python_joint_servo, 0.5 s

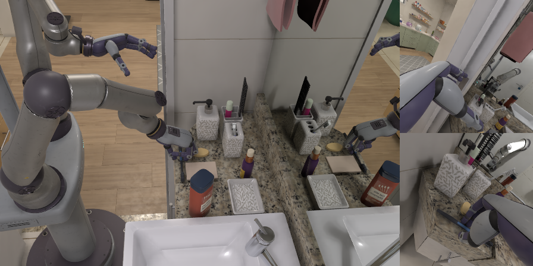R joints -15 21 116 100 -28 -99, 478 -154 16, 6 0 -100, 99 -9 6, 20, tips 16 31 137, 24 67 138, 6 68 138, -11 31 88. L joints -59 -3 133 79 -57 0, 379 42 263, 69 -63 -36, -71 -69 -14, 106, tips 17 12 136, 28 -115 137, 5 -116 138, -18 -116 134. Camera 353 -891 883, 17 68 -71, 98 -20 5
right.servo_j([-0.257, 0.361, 2.021, 1.750, -0.493, -1.729])
right.gripper.move(0.020)
right.move_thumb(0.016, 0.031, 0.137)
right.move_index(0.024, 0.067, 0.138)
right.move_middle(0.006, 0.068, 0.138)
right.move_ring(-0.011, 0.031, 0.088)
left.servo_j([-1.026, -0.050, 2.320, 1.378, -1.003, -0.007])
left.gripper.move(0.106)
left.move_thumb(0.017, 0.012, 0.136)
left.move_index(0.028, -0.115, 0.137)
left.move_middle(0.005, -0.116, 0.138)
left.move_ring(-0.018, -0.116, 0.134)

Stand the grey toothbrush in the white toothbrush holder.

right.servo_j([-0.257, 0.367, 2.024, 1.727, -0.492, -1.705])
right.gripper.move(0.009)
right.move_thumb(0.017, 0.033, 0.137)
right.move_index(0.022, 0.057, 0.138)
right.move_middle(0.005, 0.059, 0.138)
